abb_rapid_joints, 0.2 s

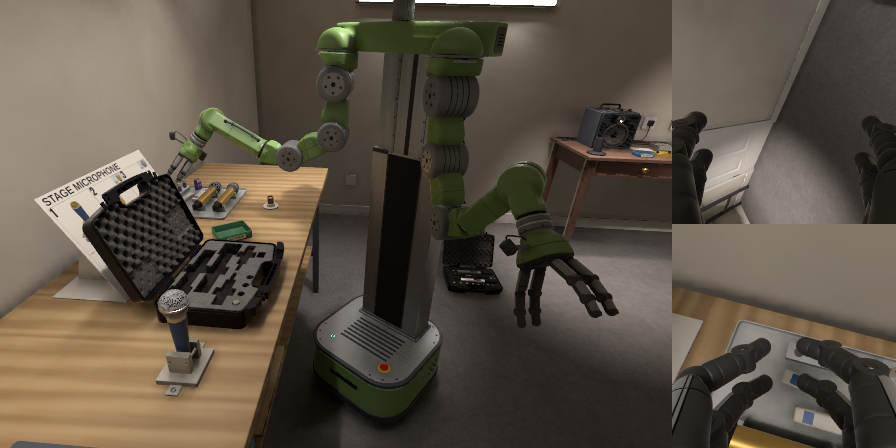R joints 58 1 48 69 40 -97 99, 434 -673 129, 47 -40 -78, -60 -80 5, 21, tips 18 -18 146, 18 19 147, -18 19 147, -18 -19 146. L joints 52 7 11 118 145 110 155, 407 611 174, 45 56 -70, -28 -65 -71, 126, tips 18 74 147, 18 -74 147, -18 -74 147, -18 74 147. Torso joints 643. Base. Camera 1061 648 590, -69 -58 -44, -66 76 3
T_ROB_R: MoveAbsJ [57.9,1.3,47.7,68.6,40.2,-96.6,99.4], vmax, fine, tool0;
T_ROB_R: g_MoveTo 20.8;
T_ROB_R: Set_thumb [18.4,-18.2,146.4];
T_ROB_R: Set_index [18.4,18.6,146.7];
T_ROB_R: Set_middle [-18.4,18.9,146.9];
T_ROB_R: Set_ring [-18.4,-18.6,146.4];
T_ROB_L: MoveAbsJ [52.0,7.4,11.3,117.6,145.0,110.0,154.7], vmax, fine, tool0;
T_ROB_L: g_MoveTo 126.1;
T_ROB_L: Set_thumb [18.4,74.0,146.6];
T_ROB_L: Set_index [18.4,-74.1,146.5];
T_ROB_L: Set_middle [-18.4,-74.1,146.5];
T_ROB_L: Set_ring [-18.4,74.1,146.5];
Set_torso [642.6];
Set_base [0.0,0.0,0.0];

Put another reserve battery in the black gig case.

T_ROB_R: MoveAbsJ [60.3,4.6,41.8,66.4,31.8,-81.5,100.4], vmax, fine, tool0;
T_ROB_R: g_MoveTo 20.5;
T_ROB_R: Set_thumb [18.4,-18.3,146.7];
T_ROB_R: Set_index [18.4,18.7,146.7];
T_ROB_R: Set_ring [-18.4,-18.7,146.3];
Set_base [-0.1,-0.1,0.0];
